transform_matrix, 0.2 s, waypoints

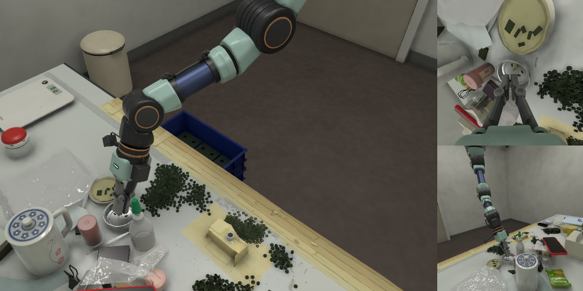R 90 -576 38, 22 -40 -89, -27 85 -45, 3. Base. Camera 647 -597 739, -65 30 -70, 41 91 1
matrix: -0.935 -0.274 0.224 0.090 -0.344 0.852 -0.396 -0.576 -0.082 -0.447 -0.891 0.038; gripper: 0.003
base: 0.000 0.000 0.000

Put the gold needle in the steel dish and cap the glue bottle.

matrix: -0.935 -0.277 0.222 0.091 -0.346 0.849 -0.398 -0.576 -0.078 -0.449 -0.890 0.029; gripper: 0.001
